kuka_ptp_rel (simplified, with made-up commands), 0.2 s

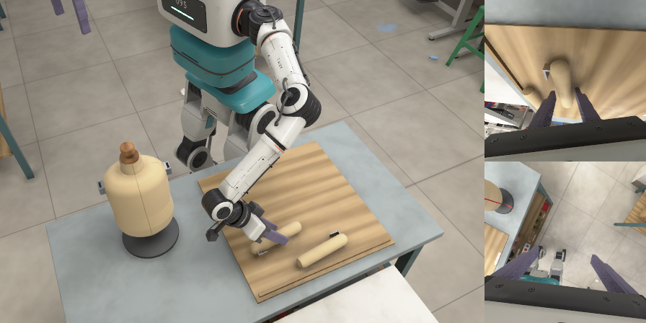R joints 143 31 -113 91 -47 97 -127, 411 -157 428, 0 0 -100, 0 -100 0, 128. L joints 86 60 -122 72 -93 94 2, 325 562 34, -56 31 -77, -24 -95 -21, 46. Torso joints 378. Base. Camera 865 951 1078, -47 -46 -75, -70 71 0

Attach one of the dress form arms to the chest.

L: PTP_REL {A1 0.03, A2 0.03, A3 0.00, A4 0.06, A5 -0.02, A6 0.00, A7 0.02}
L: GRIP(6.3)
